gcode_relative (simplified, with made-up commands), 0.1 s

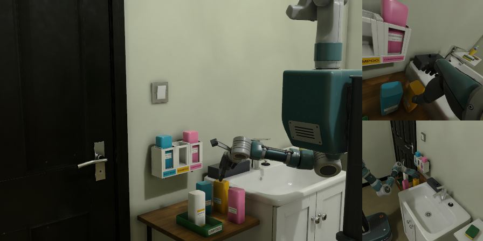R 587 -63 916, 42 7 -90, 70 -65 28, 78, tips 15 1 125, 21 93 126, 4 94 125, -13 94 121, -27 91 108. Base. Camera -641 959 1384, 82 -55 -15, -55 -83 -1

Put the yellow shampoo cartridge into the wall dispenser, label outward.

G91 G1 X0.4 Y1.4 Z0.0 A-0.4 B0.6 C-3.9 S77.9
